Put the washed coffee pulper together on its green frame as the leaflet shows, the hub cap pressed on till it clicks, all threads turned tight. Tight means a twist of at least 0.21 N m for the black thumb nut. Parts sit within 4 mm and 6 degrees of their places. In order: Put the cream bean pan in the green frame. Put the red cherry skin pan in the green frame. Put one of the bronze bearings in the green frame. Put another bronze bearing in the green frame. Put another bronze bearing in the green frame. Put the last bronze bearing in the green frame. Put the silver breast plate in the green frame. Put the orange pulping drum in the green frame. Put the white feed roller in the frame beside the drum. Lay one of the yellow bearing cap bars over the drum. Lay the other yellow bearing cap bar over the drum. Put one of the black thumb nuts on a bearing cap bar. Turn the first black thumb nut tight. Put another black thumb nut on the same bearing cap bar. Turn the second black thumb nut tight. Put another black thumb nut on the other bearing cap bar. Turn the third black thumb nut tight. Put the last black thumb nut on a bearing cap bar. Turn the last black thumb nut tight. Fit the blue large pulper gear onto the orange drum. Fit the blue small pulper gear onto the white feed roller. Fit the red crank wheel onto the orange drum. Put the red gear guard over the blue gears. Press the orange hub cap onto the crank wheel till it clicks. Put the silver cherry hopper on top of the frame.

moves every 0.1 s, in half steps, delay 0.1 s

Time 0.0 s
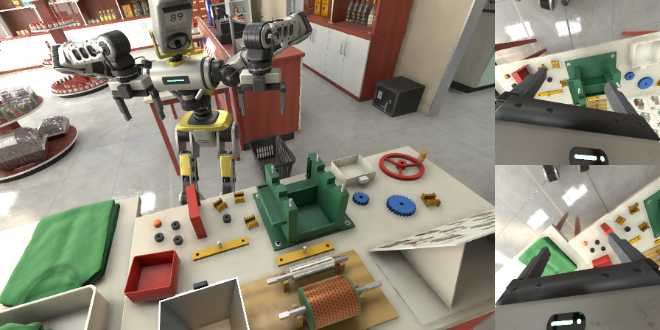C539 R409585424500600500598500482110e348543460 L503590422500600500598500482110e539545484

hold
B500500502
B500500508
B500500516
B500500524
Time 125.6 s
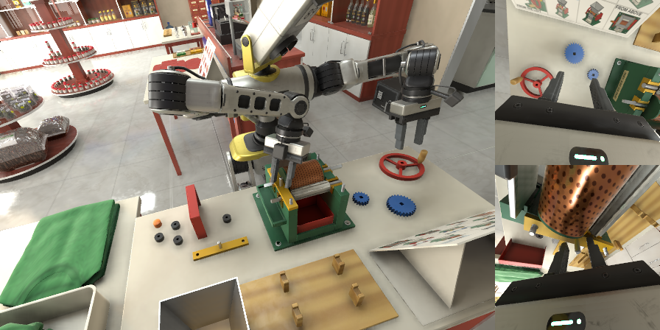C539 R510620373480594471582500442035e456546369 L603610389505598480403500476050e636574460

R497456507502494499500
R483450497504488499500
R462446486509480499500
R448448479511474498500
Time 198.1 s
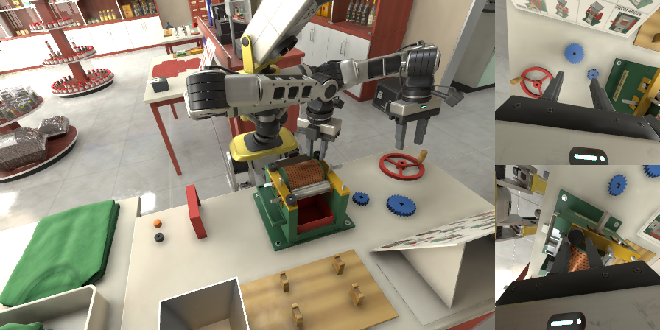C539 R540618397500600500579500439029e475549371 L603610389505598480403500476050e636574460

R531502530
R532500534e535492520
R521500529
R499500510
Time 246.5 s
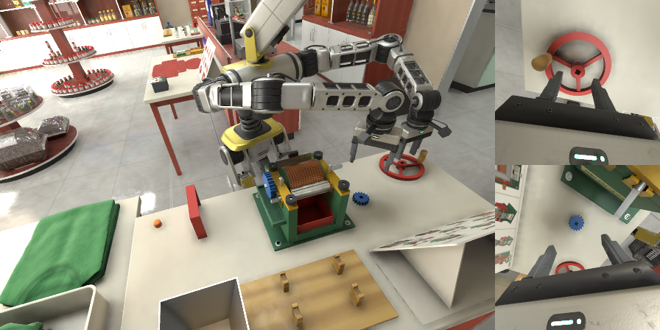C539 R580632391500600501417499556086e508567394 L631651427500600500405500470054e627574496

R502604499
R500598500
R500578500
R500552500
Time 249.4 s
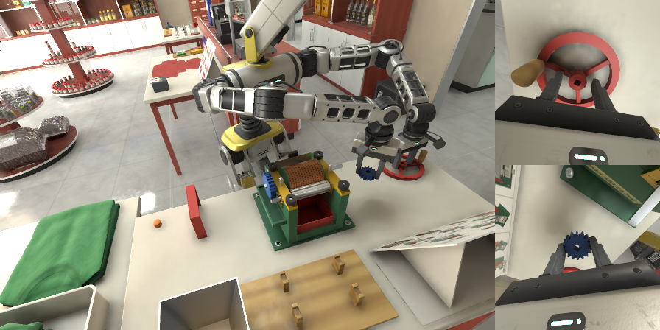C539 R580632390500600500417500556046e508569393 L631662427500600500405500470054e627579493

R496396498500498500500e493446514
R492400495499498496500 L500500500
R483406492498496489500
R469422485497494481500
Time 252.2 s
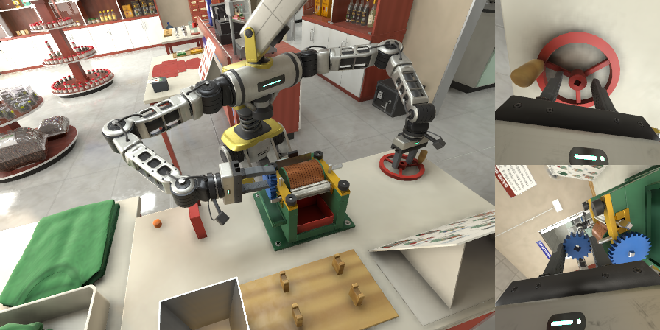C539 R503608363597505523492599514046e400586400 L631662427500600500405500470054e627579493

R482590495498496489500
R493582500499498496500
R498560501e518514481
R500536500
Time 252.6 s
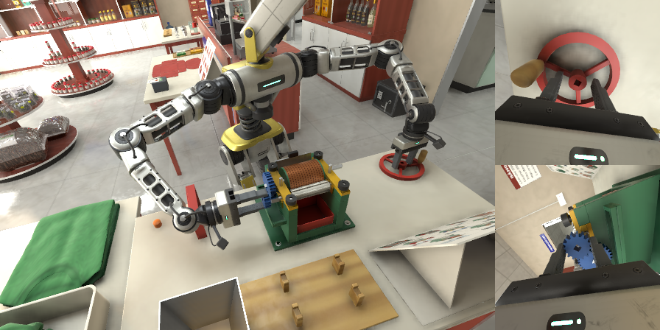C539 R500625363597499525497599514046e404590396 L631662427500600500405500470054e627579493

R502514499
hold
hold
hold
R501498502
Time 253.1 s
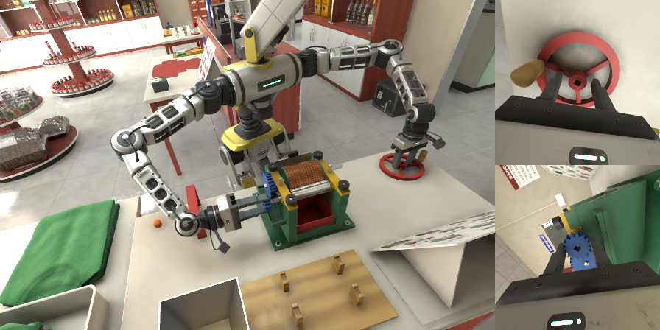C539 R500627363597500525497599513046e405591395 L631662427500600500405500470054e627579493

R502498503497500499500
R507498503
R509498503
R512498504
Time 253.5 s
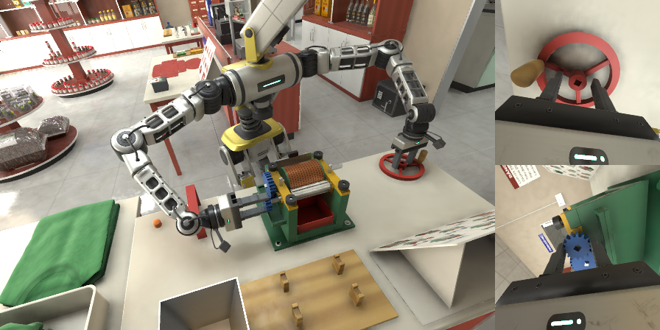C539 R501627363597500525497599512046e405591395 L631662427500600500405500470054e627579493

R511500502
R510500501
R510498501
R511498502
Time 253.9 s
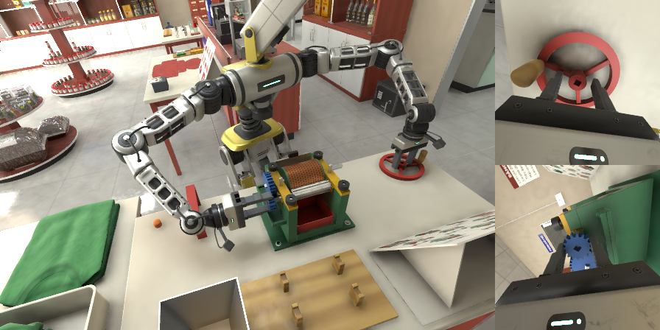C539 R504627364597500525497599512046e406591394 L631662427500600500405500470054e627579493

R511498502
R512500504
R510500505
R510500505
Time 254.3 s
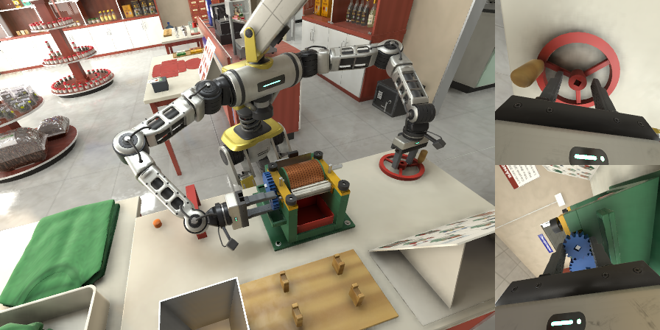C539 R506627364597500525497599512046e406591394 L631662427500600500405500470054e627579493

R512498504
R509498503
R506498501
hold
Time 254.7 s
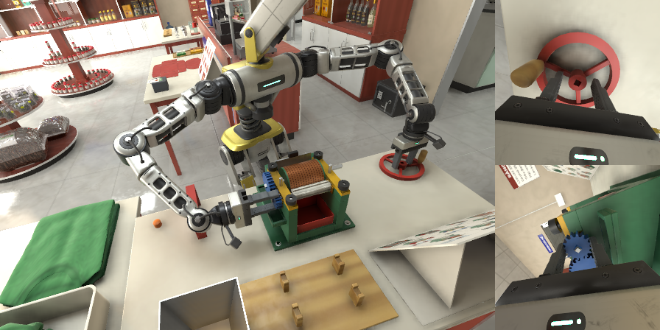C539 R508627365597500525497599512046e407592393 L631662427500600500405500470054e627579493

R503500501
hold
R503500501500498500511 L500500500502500499460
L500500500502500499460
L500500500500500500463
hold
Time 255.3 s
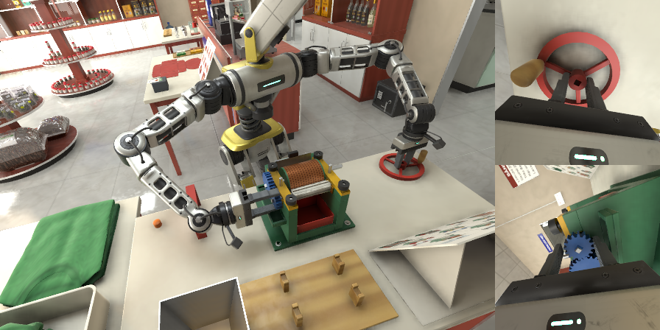C539 R508627365597500526497599512057e407592393 L631662427500600501405500470032e627579493

R494500499 L500496500
R478500495 L500480500
R464500492498500501500 L496462498499500503500
R466498496494498502500 L486462493498498508500
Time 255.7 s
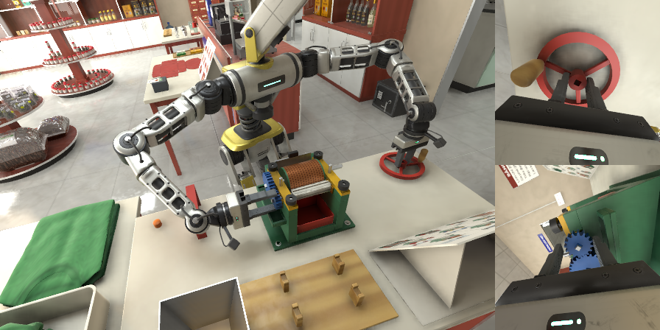C539 R505627364597500525497599512057e407592393 L631660427500600501405500470032e627578494

R475498502489492505500 L476472489500494514500
R480498506484486508500 L465478482501492523500
R480496510479482511500 L453480478502492529500
R480494513475480514500 L447480477502490532500
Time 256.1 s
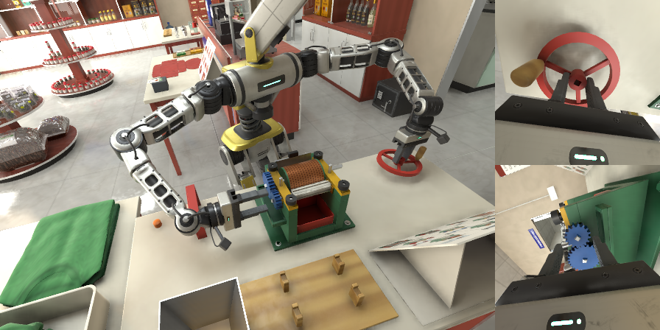C539 R500626365594508532492600501057e405590395 L625654424485599500407486466032e627577493

R480494513475478514500 L445478478501490535500
R479494511475478514500 L447478477501490535500
R479496511474478512500 L446480476501490535500e496508479
R479496511474478512500 L447478477503490534500e495508482
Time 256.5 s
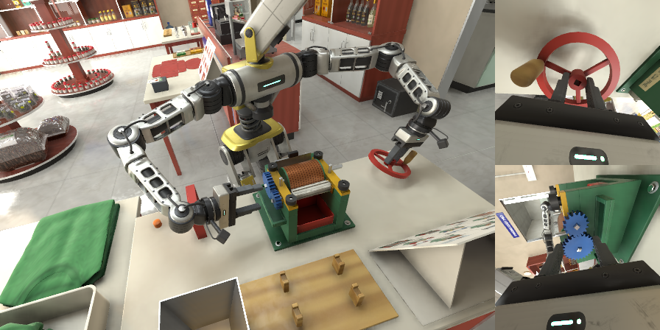C539 R494625368585526545482596478057e404587396 L611649418457590499418460458032e626580488

R478496510474478515500 L447478477503490534500e497514481
R478496510474478515500 L449476476501490535500e496516483
R478496510475478514500 L449476476501490535500
R478496510475478514500 L448476475501488535500
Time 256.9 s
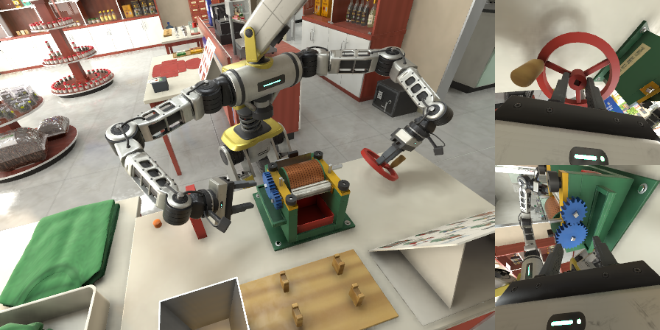C539 R490624370575542551478588458057e403586396 L601645414437578497433444452032e626583485

R477494508475478514500 L449476476501488535500
R477494508475478514500 L449476476501490535500
R477494508474478512500 L450476475501490535500
R478496507474478512500 L450476475503490534500
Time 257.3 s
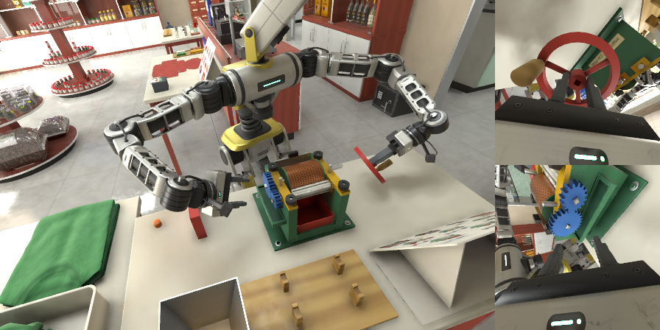C539 R485623371561559552479576439057e403584396 L589640408419558492454429446032e625588482

R477496508475478514500 L450474475503490534500
R476494506475480514500 L453474476501490535500
R476494506475480514500 L453474476501490535500
R477494505475478514500 L452474474501490535500
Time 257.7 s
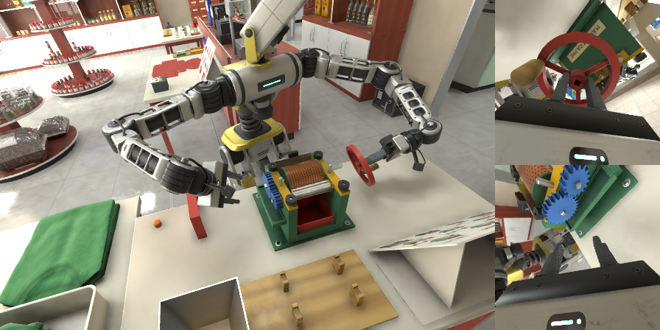C539 R480622373547575548483561422057e402583397 L579635403408535486479421443032e623594479

R477494505474478515500 L453474476501490535500
R477492505473478513500 L454474477501490535500
R477492505474478512500 L458476480502490532500e491524494
R476494504475478514500 L469482482502492525500
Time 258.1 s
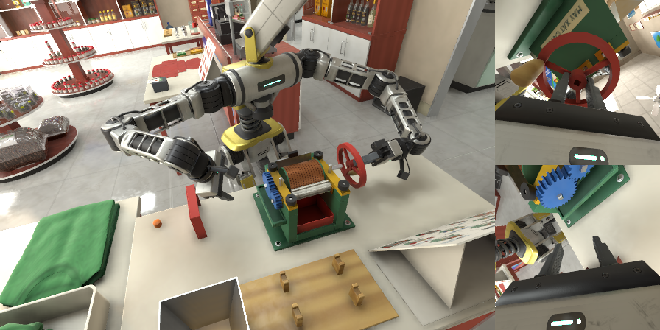C539 R475620374531587538492542410057e402582398 L568629397403510479504419441032e621601478

R476494504475478514500 L481488489501496516500
R478492503475478514500 L491494497500498507500
R478490503475478514500 L497496499
R478490503475480514500
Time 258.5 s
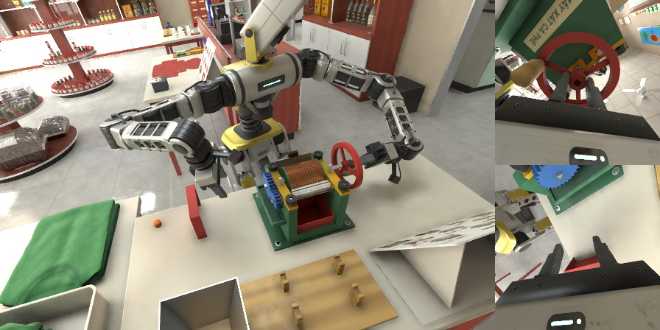C539 R470619374516596524504524403057e401581399 L565628395403501476514421441032e619604477

R478492503475480514500
R478492503475480514500
R481490503477480513500
R485492503484484508500
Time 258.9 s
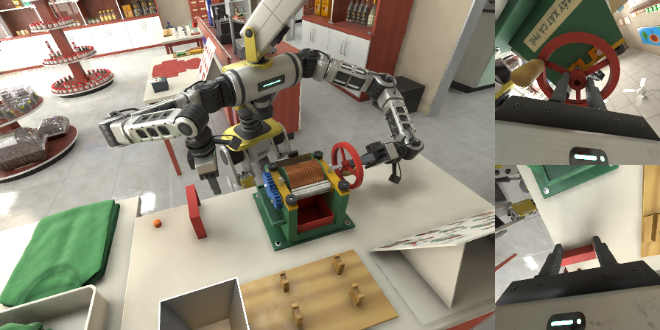C539 R464617375503600505520504402057e399580401 L565627395403501476514421441032e619603477

R490496499489490505500
R494498499495496503500
R498500501
hold
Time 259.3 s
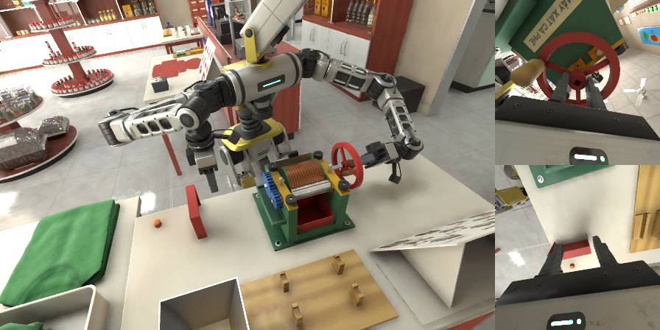C539 R463616375500600500524500403057e398580402 L565627395403501476514421441032e619603477

hold
L498498501499500503500
L496498501
L490496499
L487494499501500502500
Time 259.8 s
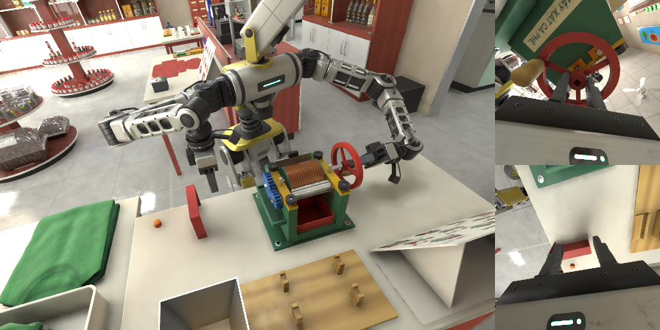C539 R463616375500600500524500403057e398580402 L564627395403500476515421441032e619604477

L487496499
L489498498
L489498498
L489498498
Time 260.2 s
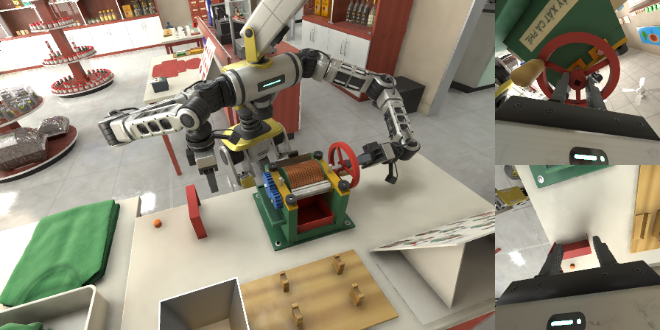C539 R463616375500600500524500403057e398580402 L562627395403500476515421440032e619604476

L489498498
L489498498
L489498498
L489498498
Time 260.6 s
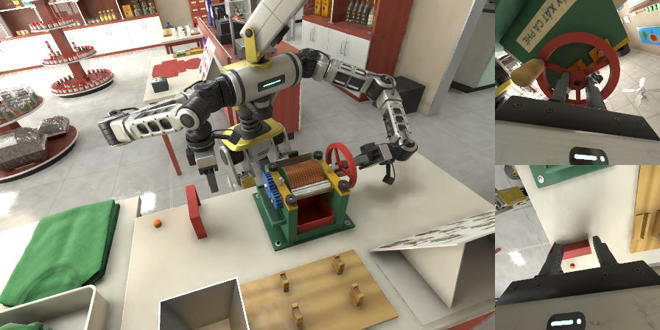C539 R463616375500600500524500403057e398580402 L559627394403500476515421440032e619604476

L489498498
L489500498
L489500498
L489498498
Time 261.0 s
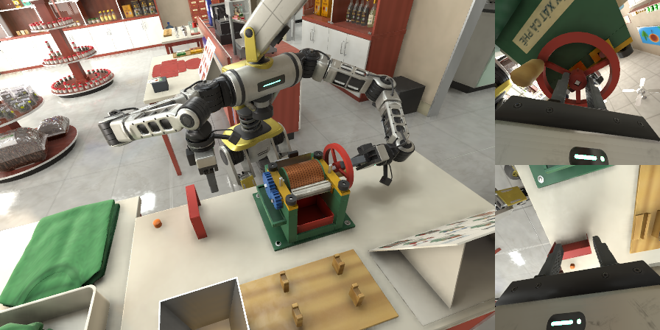C539 R463616375500600500524500403057e398580402 L557627393403500476515421440032e618605475

L489498498
L489498498
L489498498
L489498498
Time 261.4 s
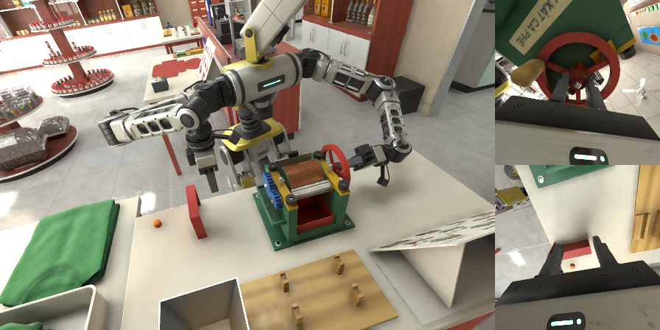C539 R463616375500600500524500403057e398580402 L555627393403500476515421440032e618605474

L489498498
L490498499
hold
hold
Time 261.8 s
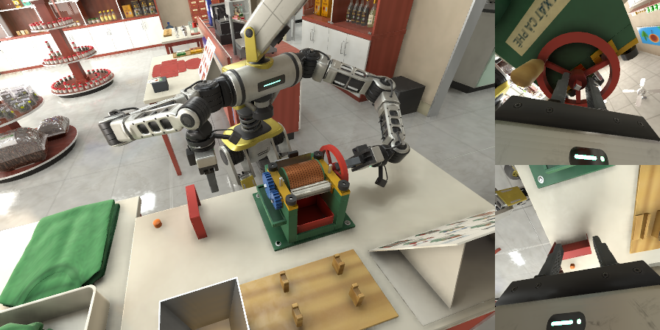C539 R463616375500600500524500403057e399580402 L553627392403500475515421441032e618605474

hold
R500500500500500500491 L497500499500502500515
hold
L497500499
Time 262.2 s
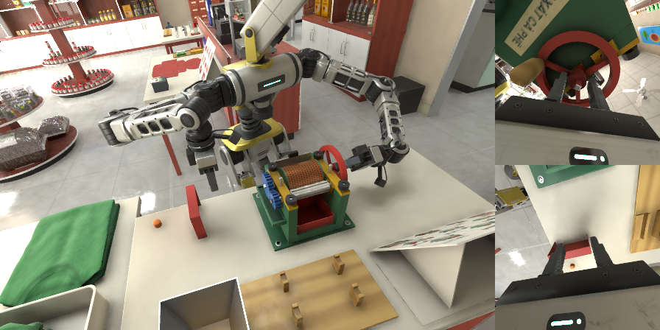C539 R463616375500600500524500403048e398580402 L552627392403500476515421441047e617605473

hold
R503498501 L501502502
R519496500501504497500 L518502505
R540492500498508494500 L540500510
R567486500499514491500 L565498515501498502500
